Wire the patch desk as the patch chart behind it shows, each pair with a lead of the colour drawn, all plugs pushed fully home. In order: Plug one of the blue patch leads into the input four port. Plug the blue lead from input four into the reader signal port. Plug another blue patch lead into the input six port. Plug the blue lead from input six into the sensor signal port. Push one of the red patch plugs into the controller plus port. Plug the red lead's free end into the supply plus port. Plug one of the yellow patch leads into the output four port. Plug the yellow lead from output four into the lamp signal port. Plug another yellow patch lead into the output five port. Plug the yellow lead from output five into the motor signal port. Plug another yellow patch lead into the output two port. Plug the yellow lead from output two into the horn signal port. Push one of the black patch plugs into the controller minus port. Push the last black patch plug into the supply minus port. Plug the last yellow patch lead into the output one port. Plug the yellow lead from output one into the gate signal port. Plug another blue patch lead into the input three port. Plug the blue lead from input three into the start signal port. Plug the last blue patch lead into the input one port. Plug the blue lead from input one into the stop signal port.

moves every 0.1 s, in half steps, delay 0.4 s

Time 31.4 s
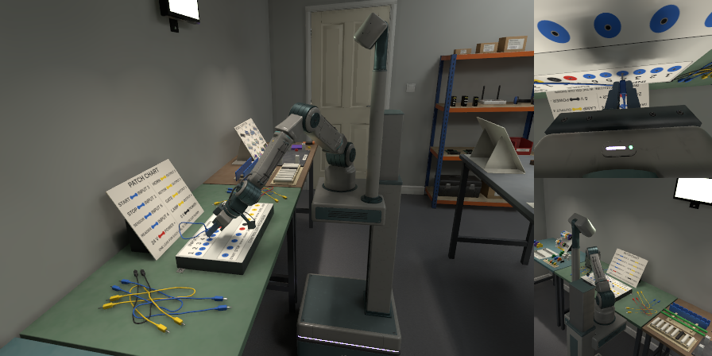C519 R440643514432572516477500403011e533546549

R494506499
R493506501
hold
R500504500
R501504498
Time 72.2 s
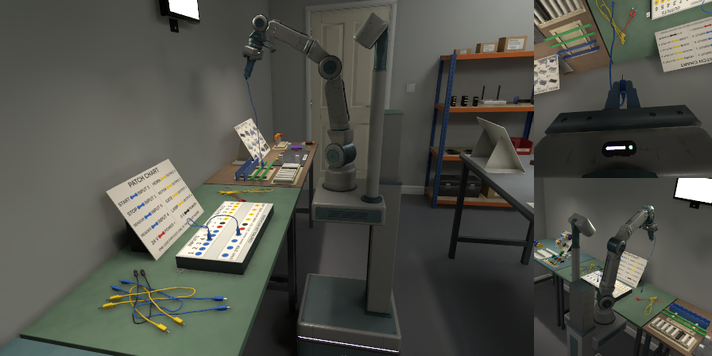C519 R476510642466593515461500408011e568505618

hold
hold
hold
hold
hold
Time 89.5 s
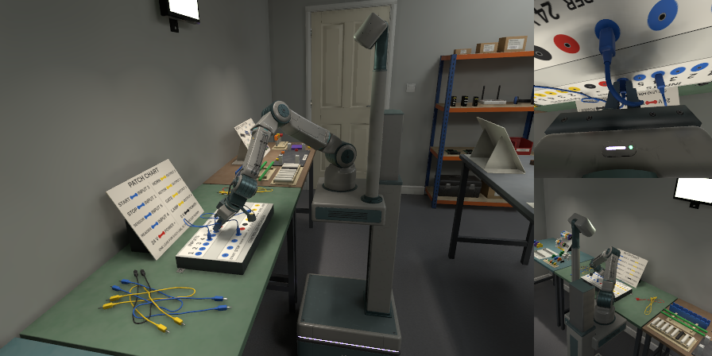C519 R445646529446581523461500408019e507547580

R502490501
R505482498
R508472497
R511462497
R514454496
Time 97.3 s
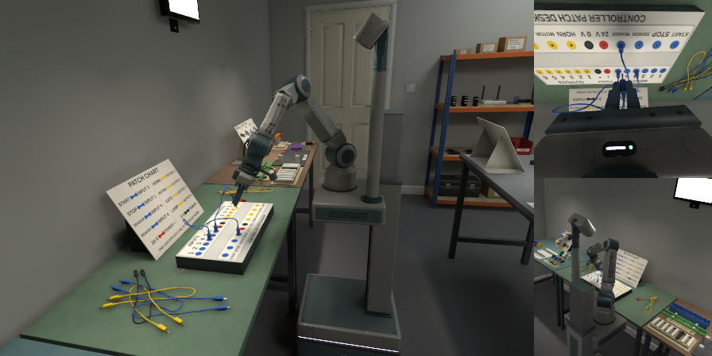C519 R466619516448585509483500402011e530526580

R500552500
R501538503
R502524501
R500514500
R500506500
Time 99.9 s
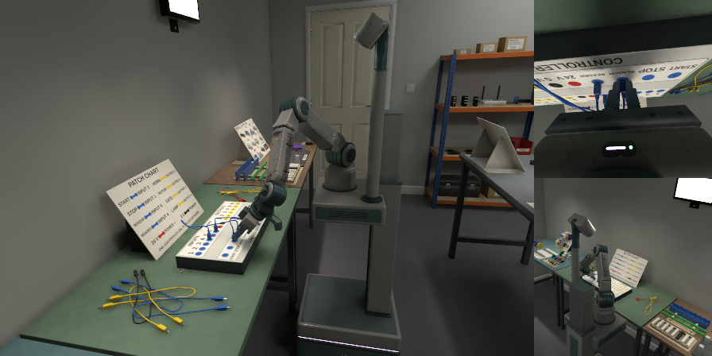C519 R464646510436576515477500403011e524542561

hold
hold
hold
R500500500500500500500
hold
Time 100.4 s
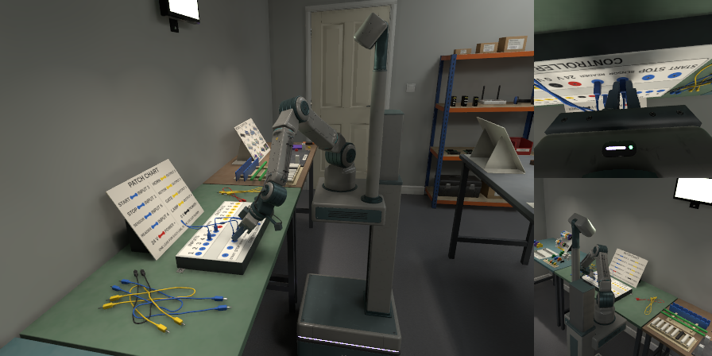C519 R464646510437576515477500403011e524542561

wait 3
R500500500500500500514
R500500500500500500510
hold
hold
R500498500
R502492501499500497500
R506484501
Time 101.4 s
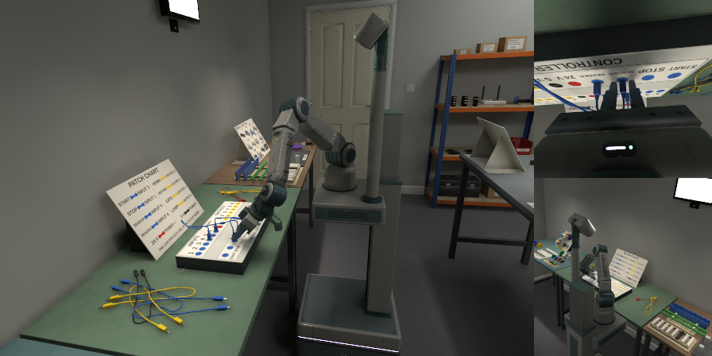C519 R464646510436576515477500403021e525542561

R512472499
R515462497
R515452497
R513448498500500500506
R506448501
R501450519499500497500
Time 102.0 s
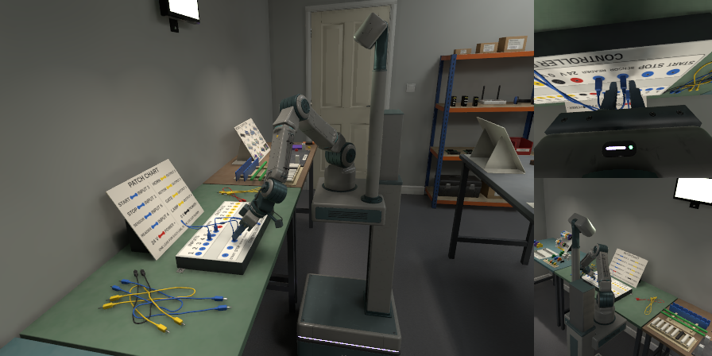C519 R466641509437576515477500403021e526538563

R497454548497504492500
R495464574495508484500
R491482590492514476500
R491496595490516468500
R493504596487518464500e478484581
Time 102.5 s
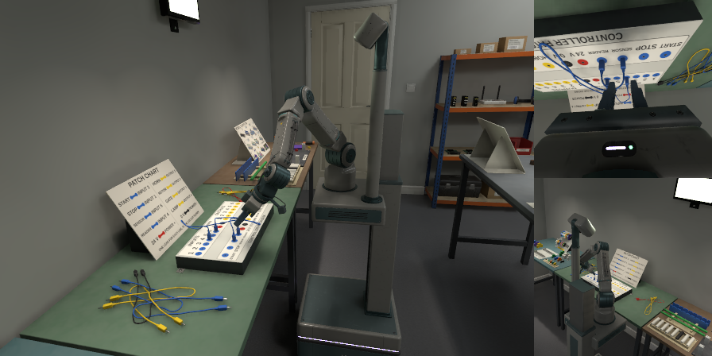C519 R468628512438577514477500403027e531529571

R493506596486520463500
R493506596486520463500
R494506594486520463500
R494506589485520465500
R492506588481518467500
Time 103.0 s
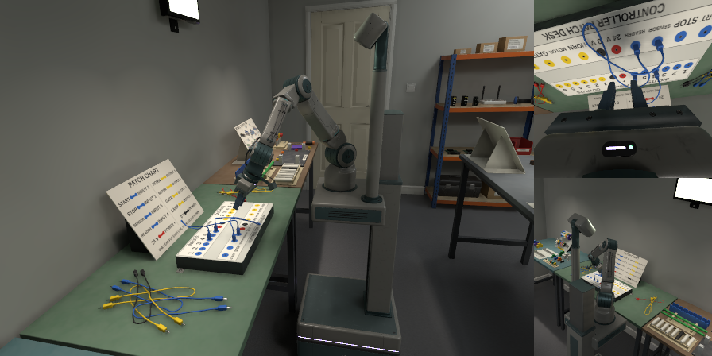C519 R466625536463592514464499407027e528522591

R494506589480518469500
R495506588480518469500e478518581
R493506582481518472500e478522581
R493506582481518472500
R495506583478518473500
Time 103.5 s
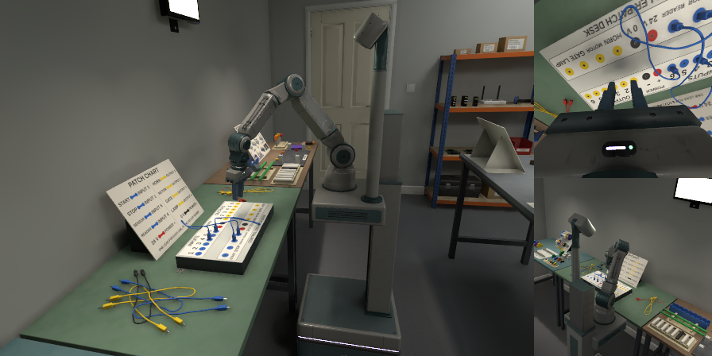C519 R465627561495600502447499415027e523523612

R494506580477518474500
R495506579479516475500
R495504574478516477500
R495506574478516477500
R496506577477516479500
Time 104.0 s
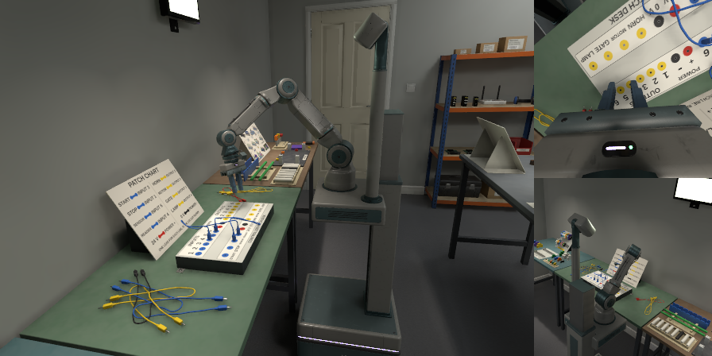C519 R463628583520596482434499425027e518530633

R495508579477516479500e493550573
R495512583473516479500
R494522589469518477500
R494542585469520477500
R496568568472518481500
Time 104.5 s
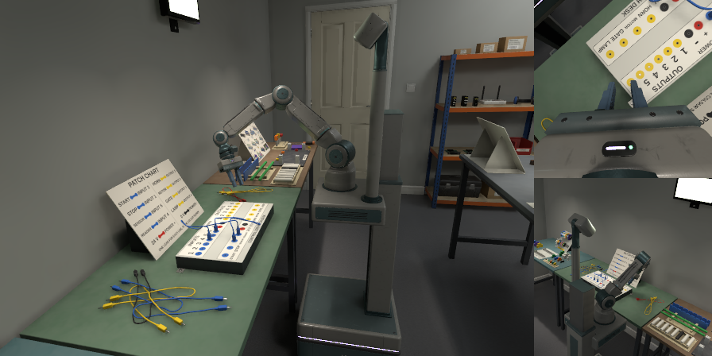C519 R461629603534584458423500436027e516540651

R498584546478512486500
R498586521488506493500
R500572504
R501548498500502500500e494532508
R500526500e498520508
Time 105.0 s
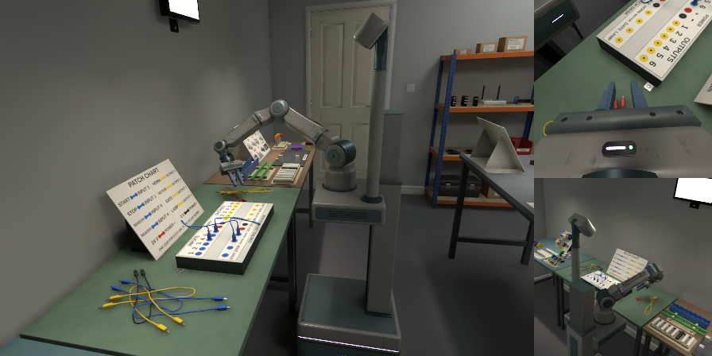C519 R460641624539562432414500450027e512563669

hold
R500502500
hold
hold
R505500491511502506486
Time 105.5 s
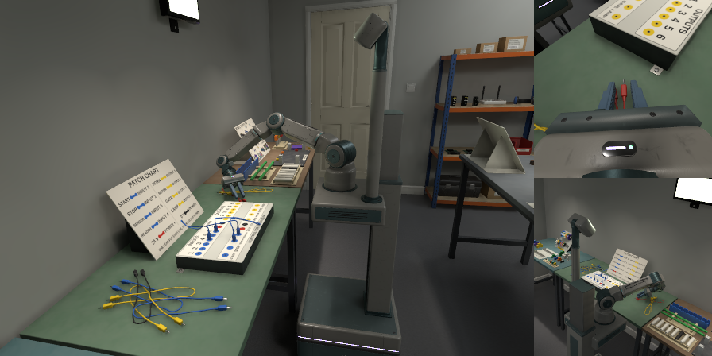C519 R460655626539559429412500452027e510572671

R509502482521504511500
R512500477527504514500
R509500478527506514500
R507500479527506514500
R508500480525506513500
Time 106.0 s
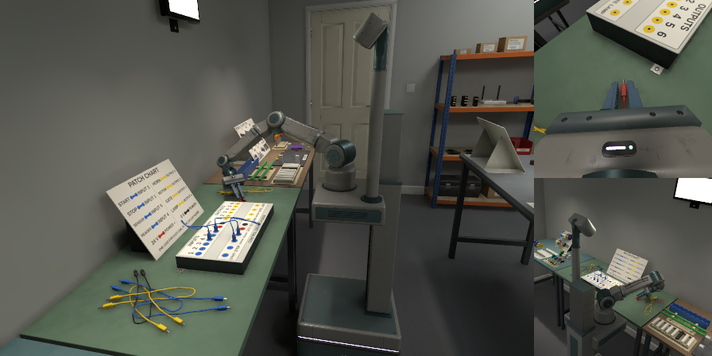C519 R461655624536565433412500453013e511566669

R507500488516502508500
hold
R499500502
hold
hold
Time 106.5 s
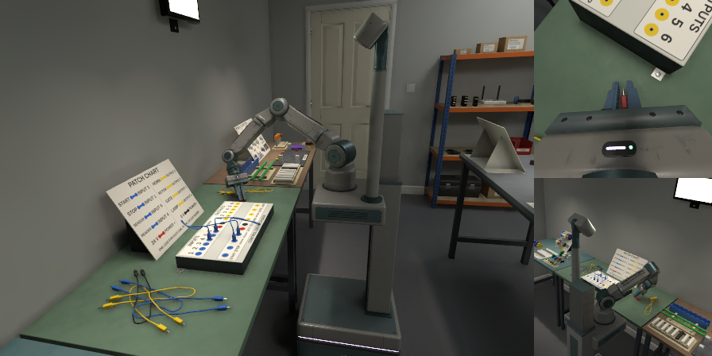C519 R463655619525582448410500457013e515551662

R500504500
R500508500
R501510498
R500510500
R500510500
R498512499
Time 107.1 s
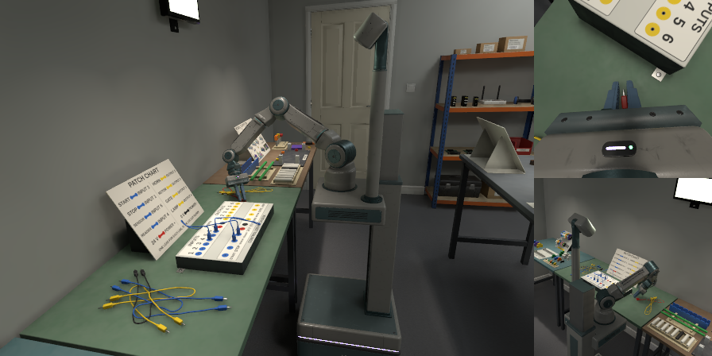C519 R463656619525582448410500457013e514551662

R500512500
R500512500
R500510500
R500510500
R500500500
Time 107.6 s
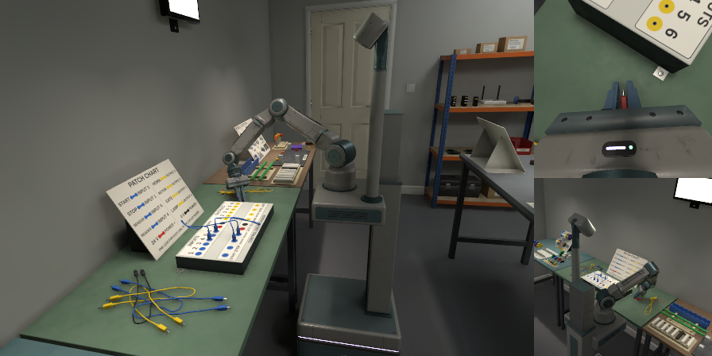C519 R463659619525582448410500457013e513553662

hold
hold
hold
hold
hold
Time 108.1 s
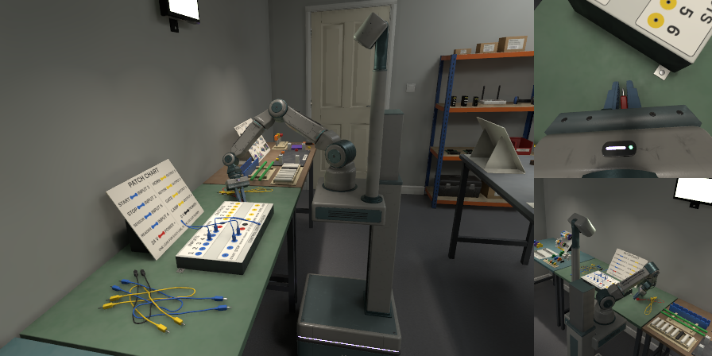C519 R463660619525582448410500457013e513554662

R500500500500502500487
hold
hold
hold
hold
hold
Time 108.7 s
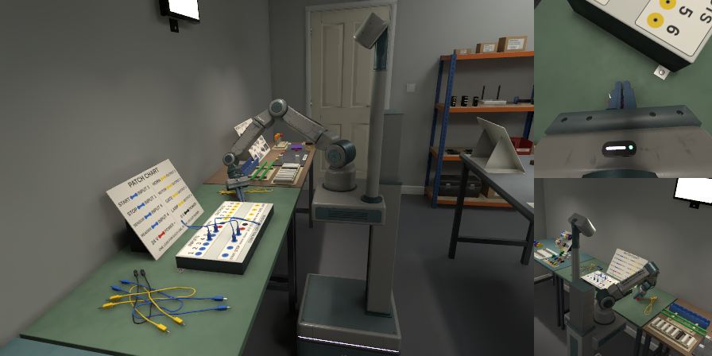C519 R463660619524582448409500458002e513553662

R491498495
R482498491
R479498489
R482498491500500500525
R489498494
R496498498
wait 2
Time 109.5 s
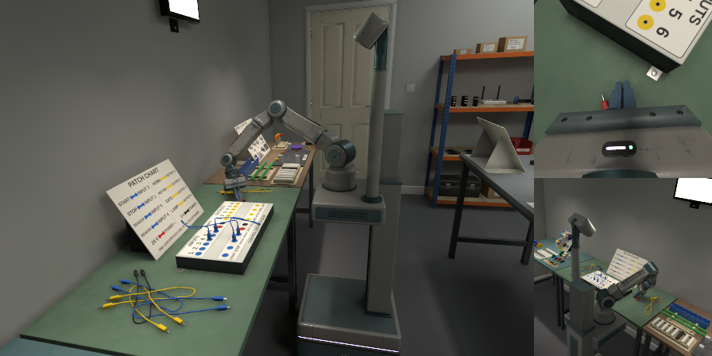C519 R459659617524582448410500457002e511555660

hold
hold
R500500500
R500498500
R500486500
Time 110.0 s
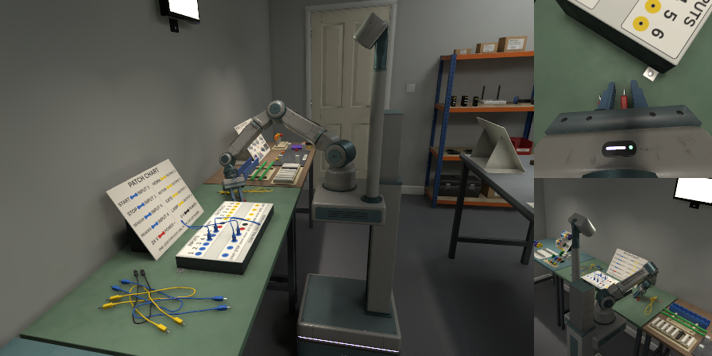C519 R459659617524582448410500457027e510555660

R500474500
R500480500
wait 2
R497492505499500497500
R493484512496500495500
R492488516480500487500
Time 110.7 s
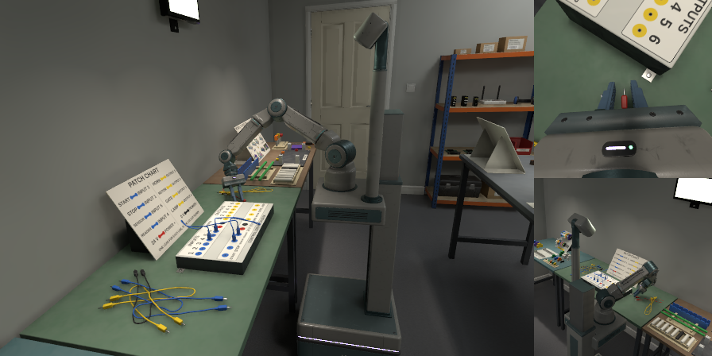C519 R459656617524582448410500457027e512553660

R493496517465498477500
R493502517461498480500
R494502515467502489500
R494504515480502496500
R493506514
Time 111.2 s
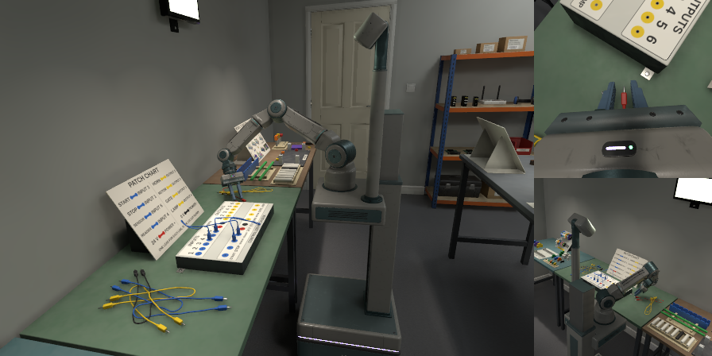C519 R457653619530575440410502457027e510561664

R495506509
hold
hold
hold
R501500498500502500500
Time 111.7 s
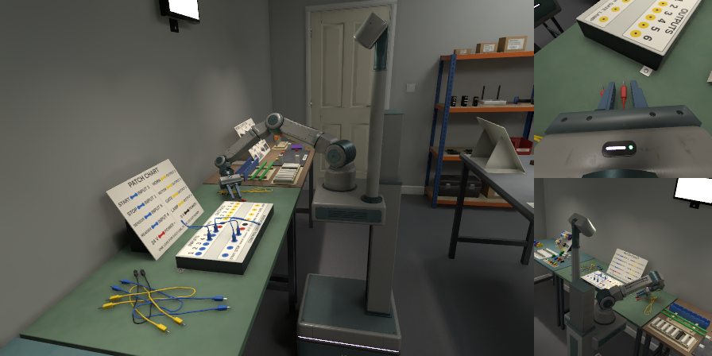C519 R455654623535559427410500457027e508572669

R501504498500506500500
R500508500500510500500
R502510501500510500500
R503510499
R500512500
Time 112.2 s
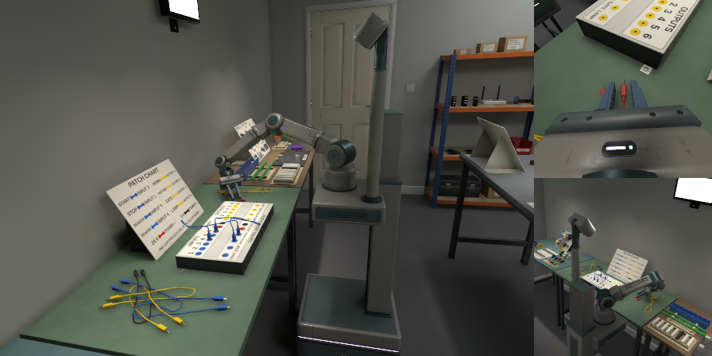C519 R456655623534559426409500459027e509571669

R498512499
R500512500
R500512500
R500512500
R500510500
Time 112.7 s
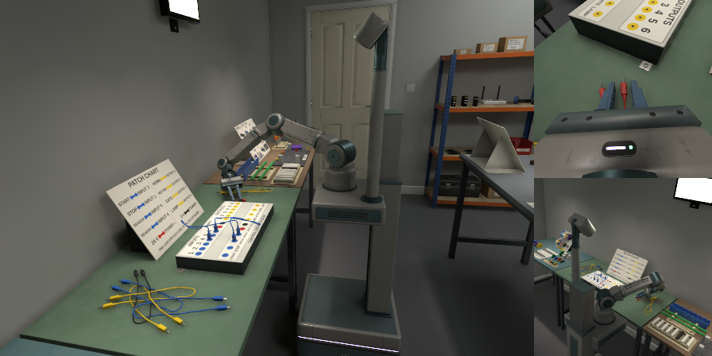C519 R456658623530559425407500463027e509572670

R500500500
hold
hold
hold
hold
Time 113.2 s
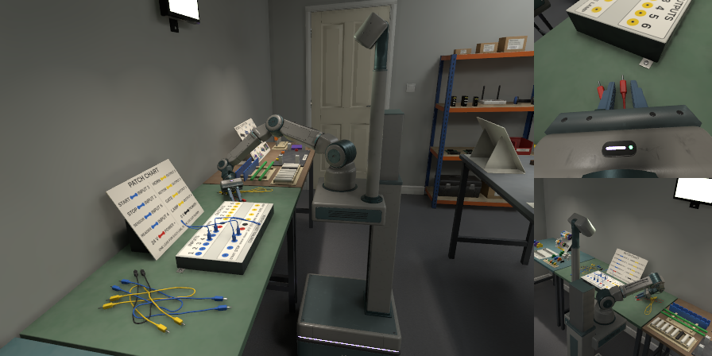C519 R456659623530558425407500463027e509574670

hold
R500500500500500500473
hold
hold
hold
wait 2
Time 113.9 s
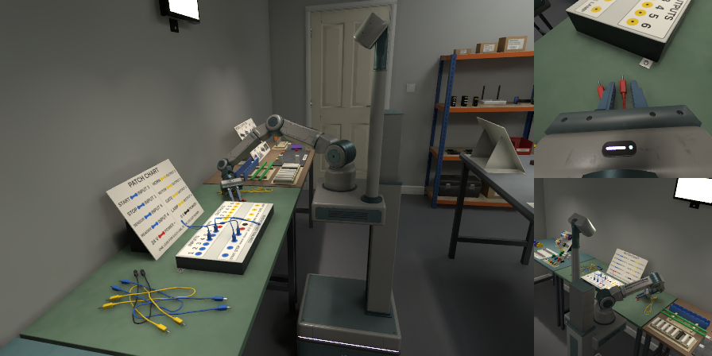C519 R456659623530559425407500463011e509573670

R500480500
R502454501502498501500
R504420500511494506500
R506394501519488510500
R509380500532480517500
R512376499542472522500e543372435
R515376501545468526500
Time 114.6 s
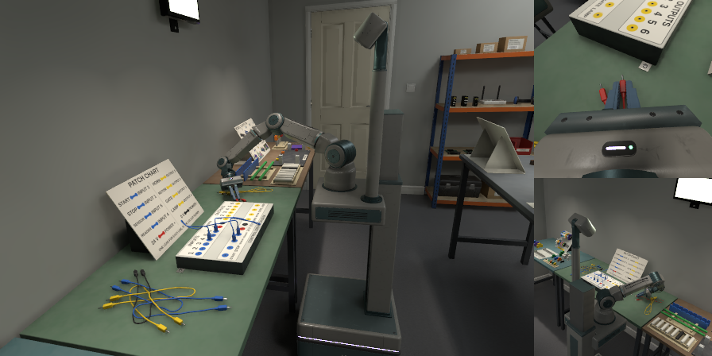C519 R456653623531560426408500462011e511565669

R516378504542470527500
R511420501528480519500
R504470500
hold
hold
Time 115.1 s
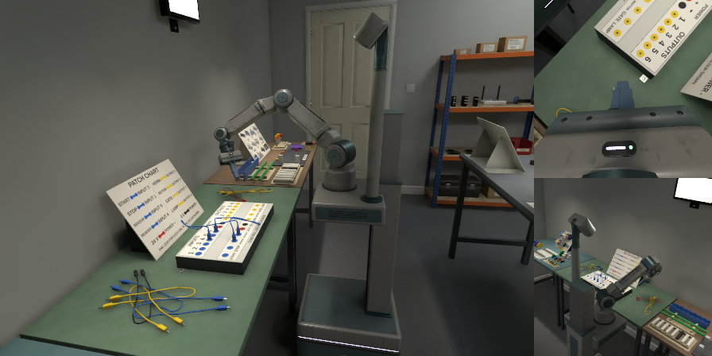C519 R459621624529586458418499442000e524532652

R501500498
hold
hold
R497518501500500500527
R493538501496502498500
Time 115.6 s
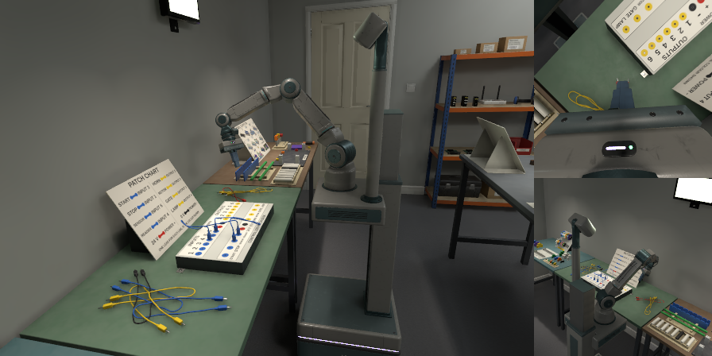C519 R460613624526591467422500438000e527529649

R490554502481510485500
R489562503464520474500
R490568506453528469500
R491568504451532472500
R493580501462538482500
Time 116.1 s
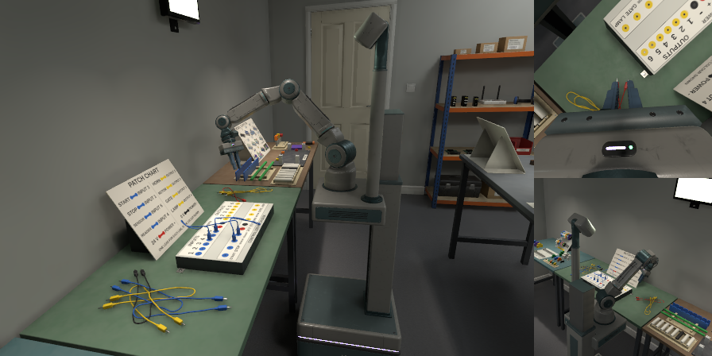C519 R459619624527589464421499439027e522534652

R493590501476542490500e502570560
R497588501487534495500
R499578502496522500500
R500556500500510500500
R501534498
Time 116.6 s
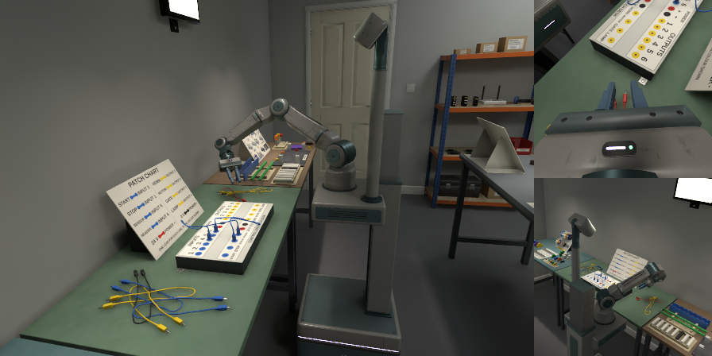C519 R456639625528562426406500465027e515559669

R500516500
hold
R500500500
hold
hold
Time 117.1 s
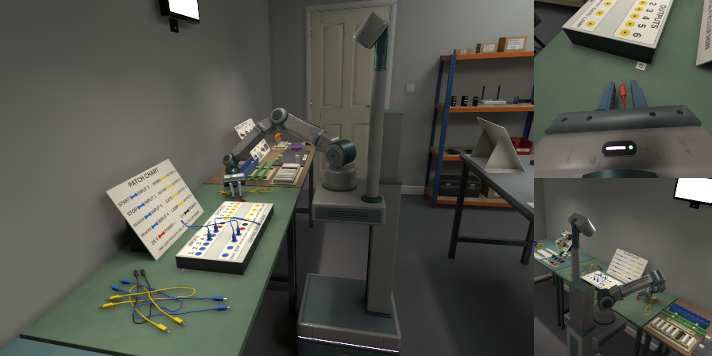C519 R456654625518558421402500478027e514566673

R504504497500494500500
R506508497500490500500
R504510497500492500500
R503510499
R502512501500498500500
R500512500
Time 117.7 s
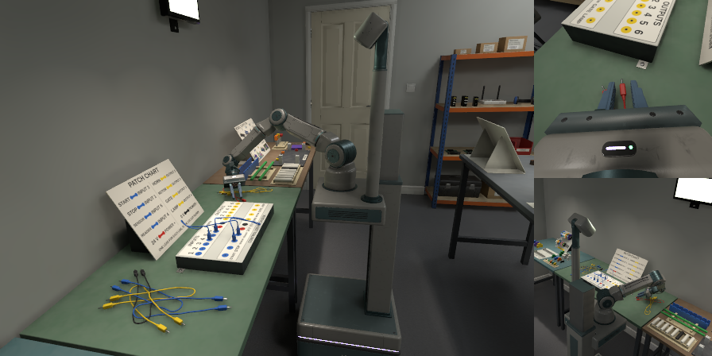C519 R457655624521559422403500474027e513567673

R498510499
R500510500
R502512501
R500512500
R500498500
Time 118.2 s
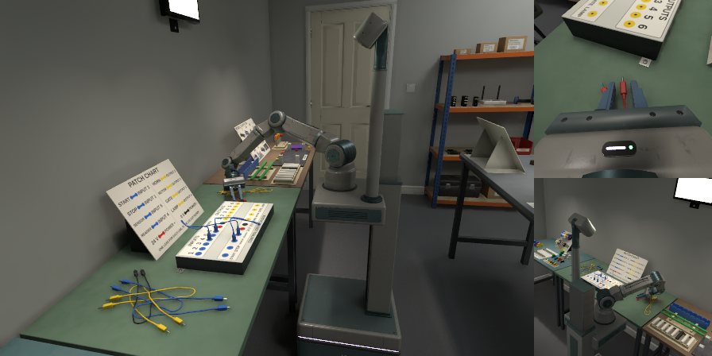C519 R457658624523558422404500472027e512569672

hold
hold
hold
hold
hold
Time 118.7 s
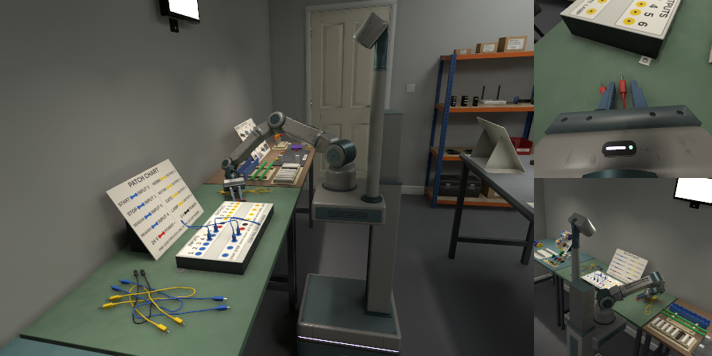C519 R457659624523558422404500472027e512570672

R502500501500500500473
hold
hold
hold
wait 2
R500480500
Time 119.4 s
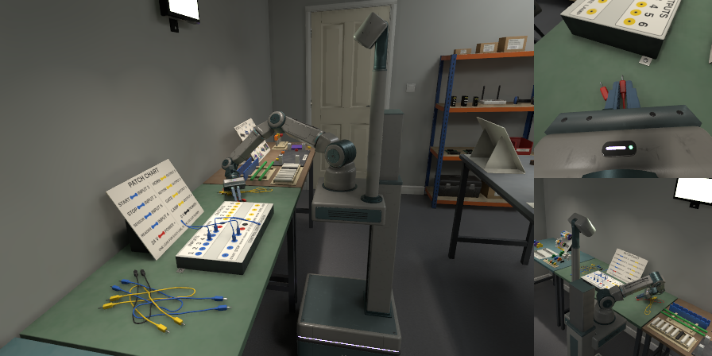C519 R457659624523559422404500472011e512570672

R500456500502498501500
R502422501512494504500
R504394500521488507500
R510378498534478513500
R512374499544468519500e540376424
R513374500547464522500e550382418
R515374501548464525500e560392416
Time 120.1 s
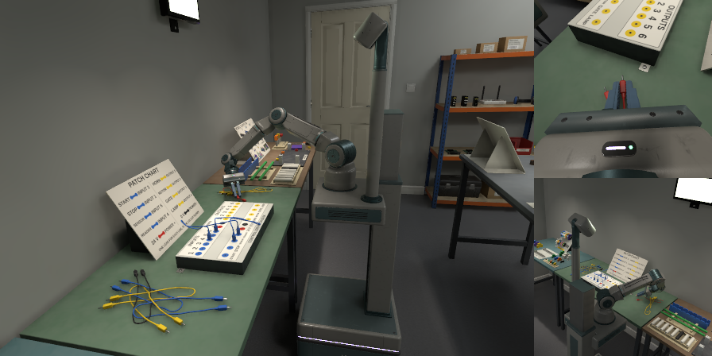C519 R457647625524563426405500470011e515556668

R516374504546464529500
R517374502542464531500
R517374502540464535500
R517374502539464538500
R517374502535464541500
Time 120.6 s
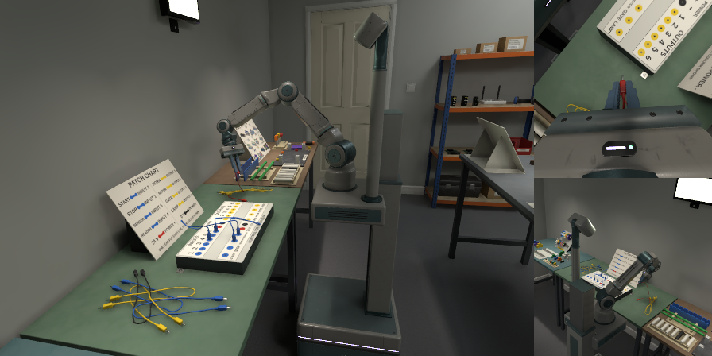C519 R461613625523591466418500443011e530525646

R516374504530464541500
R516374504525464538500
R516372504521464534500
R516370504511464522500
R514368503504466509500
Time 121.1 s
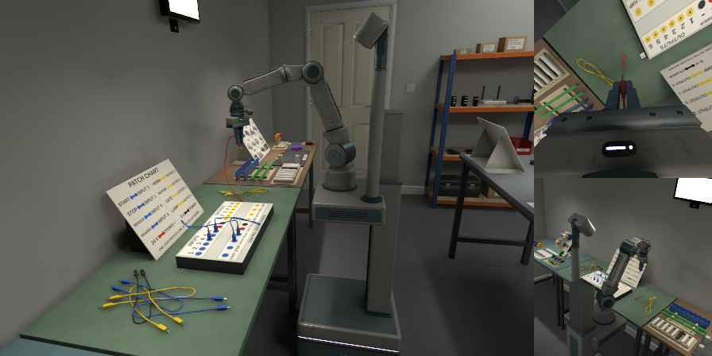C519 R465579625493600504442499419011e559507624

R513372505502472501500
R513378505500482500500
R512394502498490499500
R510414503
R505442503
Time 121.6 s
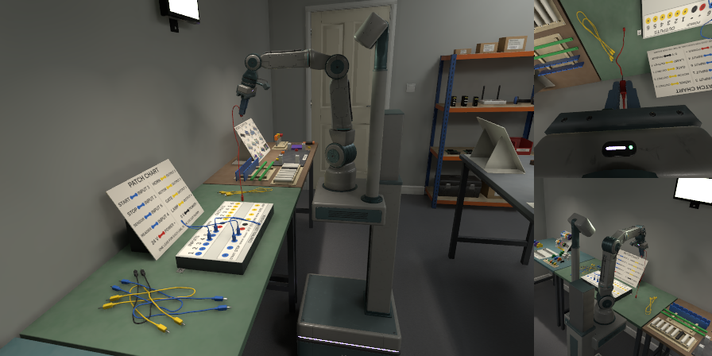C519 R469544626470595509471500404011e573504612

R504464502
R502484501
R500496500
hold
hold
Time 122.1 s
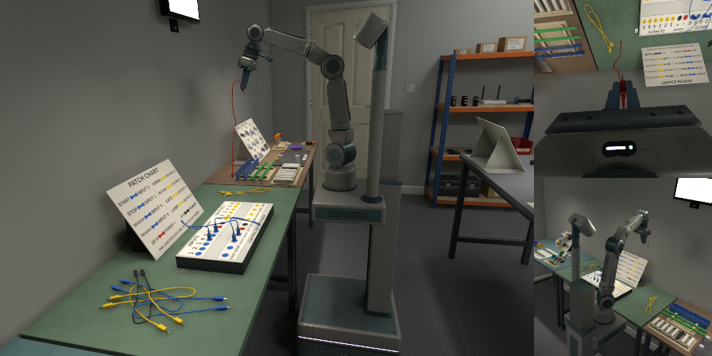C519 R472520627470595507478500402011e568504616

hold
hold
hold
hold
hold
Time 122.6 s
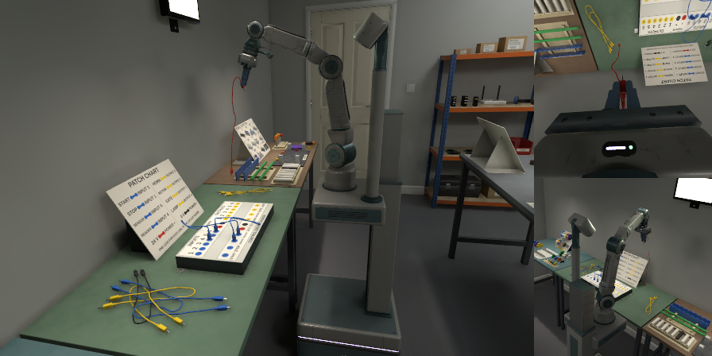C519 R472519627470595507478500402011e568504616

hold
hold
hold
hold
hold
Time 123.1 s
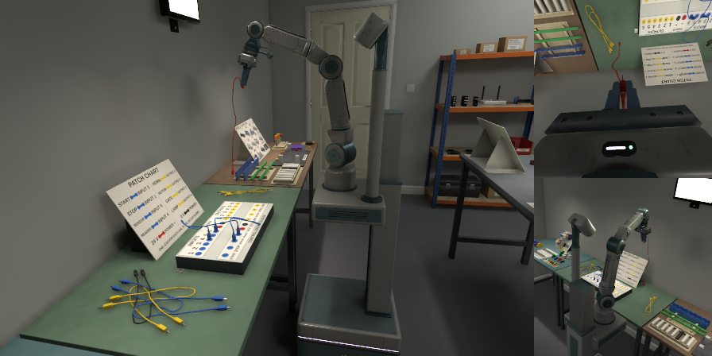C519 R472519627470595507478500402011e568504616

hold
hold
hold
hold
hold
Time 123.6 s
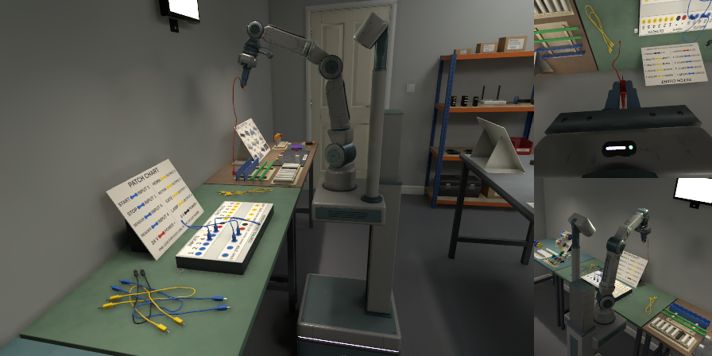C519 R472519627470595507478500403011e568504616

hold
hold
hold
hold
hold
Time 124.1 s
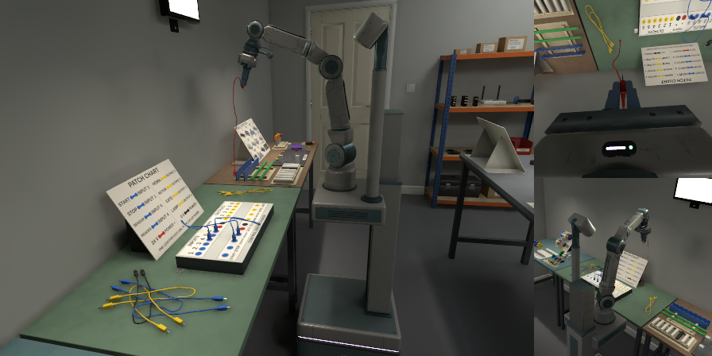C519 R472519627470595507478500403011e568504616

hold
hold
hold
hold
hold
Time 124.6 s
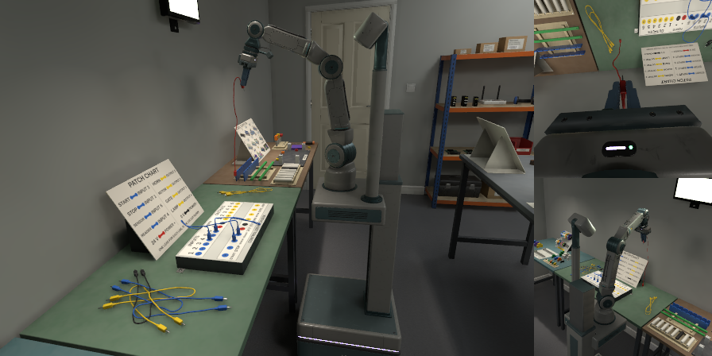C519 R472519627470595507478500403011e568504616

hold
hold
hold
hold
hold
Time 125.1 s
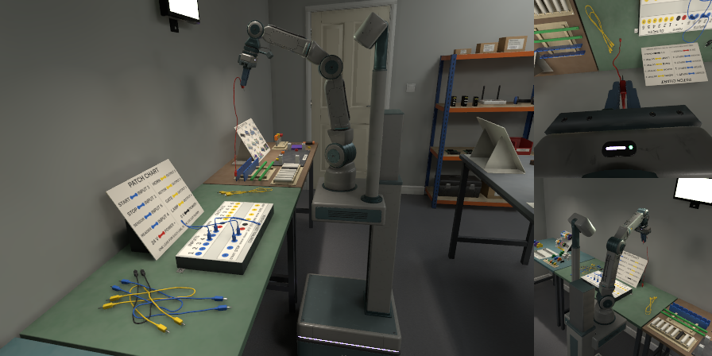C519 R472519627470595507478500403011e568504616

hold
hold
hold
hold
hold
